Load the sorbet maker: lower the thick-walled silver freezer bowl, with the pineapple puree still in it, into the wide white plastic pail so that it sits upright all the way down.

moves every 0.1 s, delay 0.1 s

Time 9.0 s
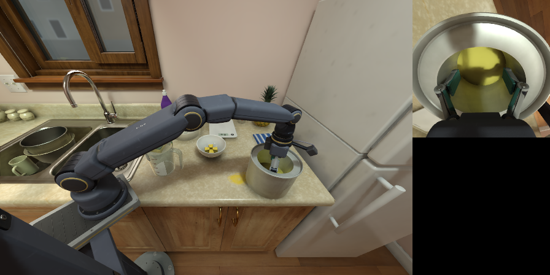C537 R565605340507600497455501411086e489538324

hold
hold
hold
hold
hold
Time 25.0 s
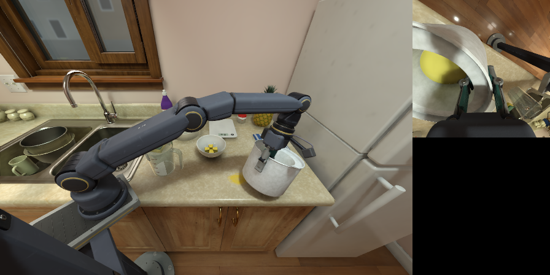C537 R549592331474595482422469446025e490540326

R499486500
R501484500
R501485500
R501485500503500496500
R501488500
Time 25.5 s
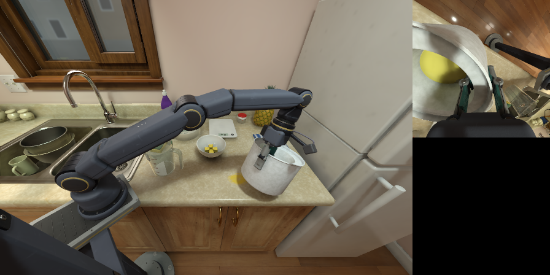C537 R547588331474595481422468446025e489538325

R502490501503500495500
R502493501
R502494501503500496500
hold
hold
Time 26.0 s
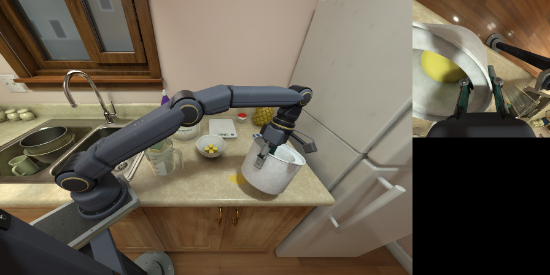C537 R547588330475595483422470445025e488535325

R502493501503500496500
hold
R502492501
R502492501502501497500
R500491501502502497500
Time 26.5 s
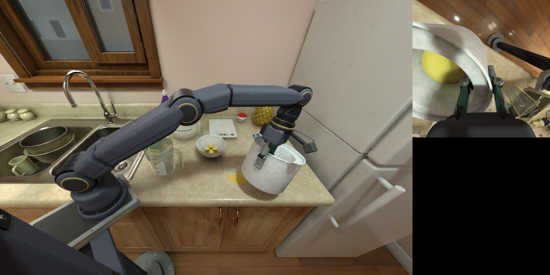C537 R547587331476596483421471446025e487534325

R498489501502503497500
R496485502502504497500
R494482504502505497500
R490478505502506497500
R487476507502506497500
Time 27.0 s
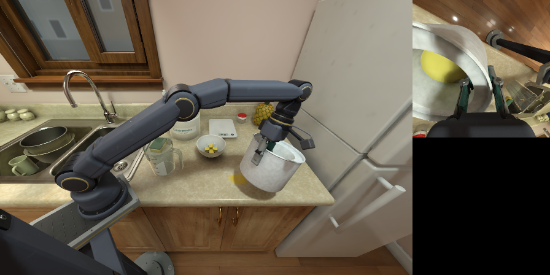C537 R543582332474595485417470453025e485530325

R485473510502506497500
R483471514502506497500
R480470518502506497500
R478471521502507497500
R477472525502507497500
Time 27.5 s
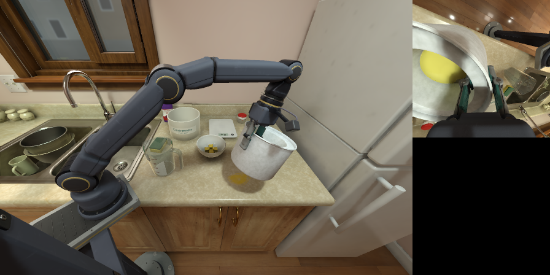C537 R532571340471595488412469464025e476519327

R476473527502506497500
R475475530502506497500
R476478531502506497500
R476480532502506497500
R476481532502506497500
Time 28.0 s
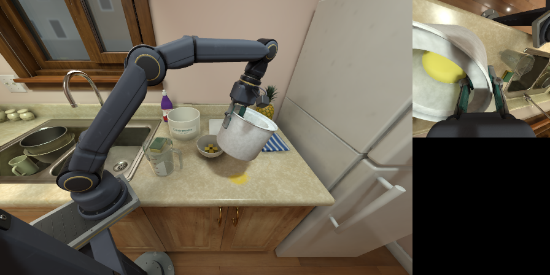C537 R516561358469595493408468477025e467512331

R476483533501507497500
R476484534501507497500
R477486534502506497500
R477487534502506497500
R477488535501506497500
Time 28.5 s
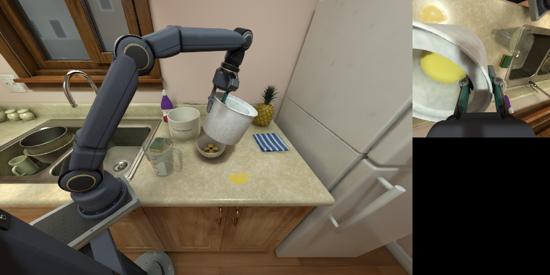C537 R502556376467594497406467489025e460509336

R476489535501506497500
R477489534501506497500
R477490534501506497500
R477491534501506497500
R476492535501506497500
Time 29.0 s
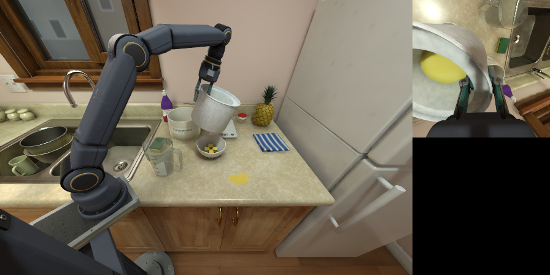C537 R490554393466594501406466500025e455509342

R476493534501507497500
R476493534501507497500
R476493533501506498500
R476493534501506497500
R476494533500506497500
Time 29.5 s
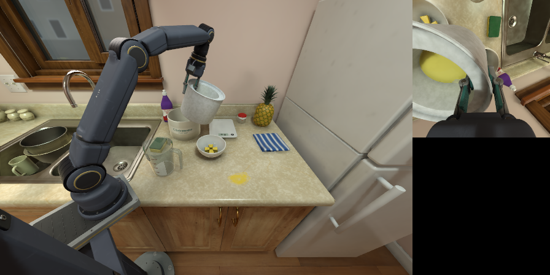C537 R475553414466594507407465513025e451511350

R476494532500506497500
R477495530500506497500
R478495528501506497500
R481495525501507497500
R484494522500507497500
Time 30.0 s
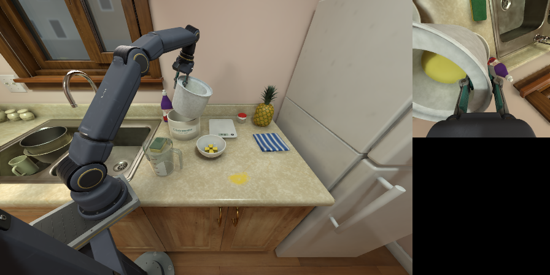C537 R463553429466593512410464524025e447516358

R487495518499506496500
R489495515500505496500
R491495512500505497500
R494495508499505497500
R496495504499503497500
